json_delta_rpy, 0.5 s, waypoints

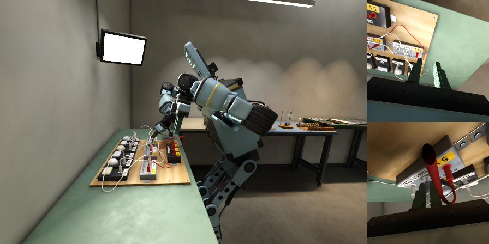R 481 -82 60, 57 -32 -76, 50 86 0, 10. L 367 418 244, 20 1 -98, -3 100 0, 27. Base. Camera 443 1168 443, -13 -97 -21, -99 13 5

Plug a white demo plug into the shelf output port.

{"right": {"position": {"x": -0.3, "y": -0.1, "z": -3.4}, "rotation": {"roll": 0.0, "pitch": 0.2, "yaw": 0.0}, "grip": 0.00}, "base": {"forward": 0.0, "left": -0.2, "turn_left": 0.0}}
